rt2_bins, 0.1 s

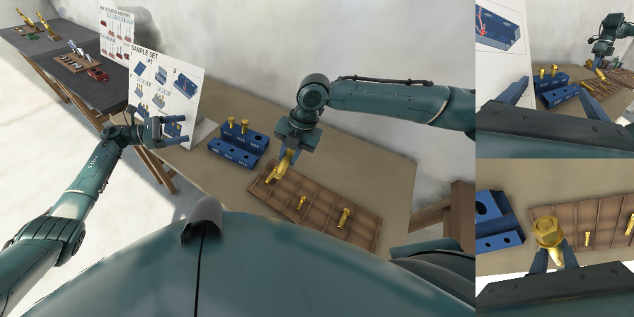R 401 -207 117, -6 6 -100, -65 -76 -1, 26. L 572 105 130, 15 -99 -6, -99 -15 0, 98. Base. Head -9 52. Camera 104 -11 523, 61 -9 -78, -15 -99 0

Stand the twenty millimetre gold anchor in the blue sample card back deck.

0 137 130 133 119 118 132 210 128 128 128 128 128 128 27 128 128 128 128 128
